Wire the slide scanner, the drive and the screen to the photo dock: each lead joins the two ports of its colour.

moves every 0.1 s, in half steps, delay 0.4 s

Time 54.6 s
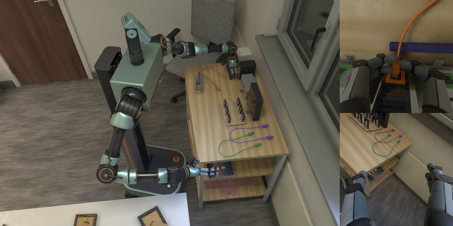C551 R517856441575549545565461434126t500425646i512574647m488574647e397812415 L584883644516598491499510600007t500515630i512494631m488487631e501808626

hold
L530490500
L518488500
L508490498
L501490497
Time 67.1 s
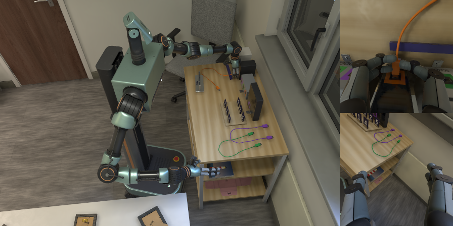C551 R519857441574549545565462434126t500425646i512574647m488574647e397812415 L585884643507600494495506600007t500513630i512492632m488487631e507806622

L499500498
hold
L494498497500502500500
L487500489500506504500
L477502478502512508500
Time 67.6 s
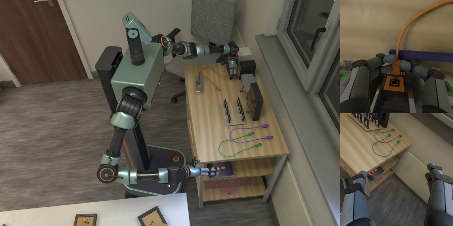C551 R518856441574549545565462435126t500425646i512574647m488574647e397812415 L580884643505600493494507600007t500514630i512492632m488487631e503808625

L465504464501518511500
L457508457502520512500
L457508457502520512500
L464512465501518511500
L476518476500512509500
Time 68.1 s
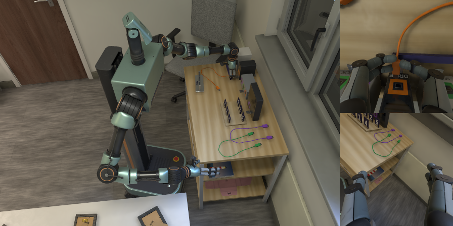C551 R518856441574549545565462435126t500425646i512574647m488574647e396812415 L578885641502600494498506600007t500514631i512492632m488487631e501810625

L490522489
L495520496498502501500
L497514499
L498506501500500500500
L498500501i500519488
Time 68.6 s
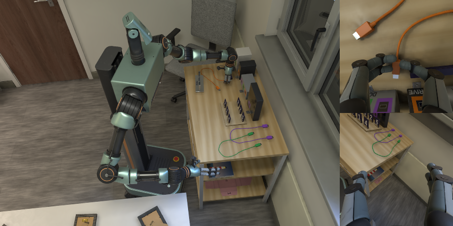C551 R518856441574549545565462435126t500425646i512574647m488574647e397812415 L568888631491599496514506599007t500514631i512492632m488487631e496815623

Lt500477482i500521486m500521488
Lt500478484i500519487m500520489
Lt500480485i500518488m500518490
Lt500488491i500509493m500511494
Lt500500498i500495498m500500498
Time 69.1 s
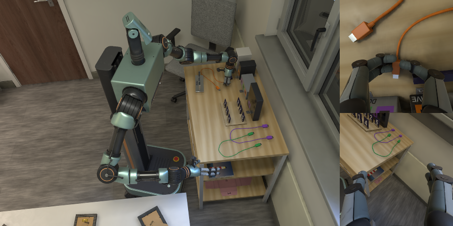C551 R518856441574549545565462434126t500425646i512574647m488574647e397812415 L568891630490599495515506599007t500514630i512493632m488487631e497815621

Lt500507500i500488499m500493499
Lt500508500i500487499m500492499
Lt500508500i500488500m500493500
Lt500503499i500495500m500497500
Li500499501
Lt500499500
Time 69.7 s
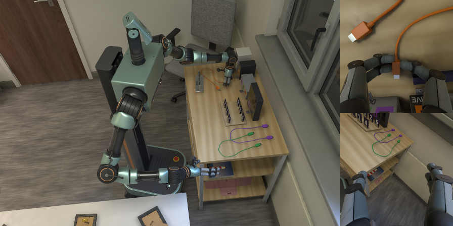C551 R518857441574549545565462434126t500425646i512574647m488574647e397812415 L568892630490599495515506599015t500517630i512486630m488484630e497815621

Li500501500
hold
Lm500501500
hold
hold
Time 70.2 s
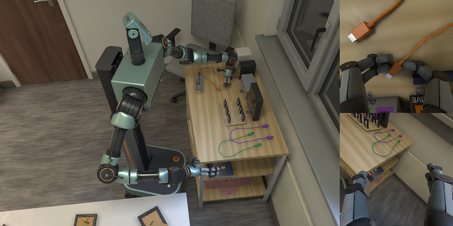C551 R518857441574549545565462435126t500425646i512574647m488574647e397812415 L568892630490599495515506599026t500522629i512479631m488479630e497815621

hold
L500496500501502497500
L500494500499506494500
L498490501499512489500
L498484501498518483500
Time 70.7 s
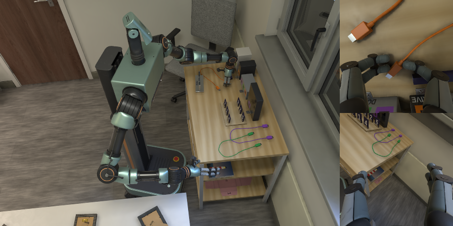C551 R518857441574549545565462435126t500425646i512574647m488574647e397812415 L568892630490599495515506599025t500522629i512480630m488480630e497815621

L498482501498522479500
L498480501500524478500
L497482499499522480500
L499486498498520483500
L500488500497514486500
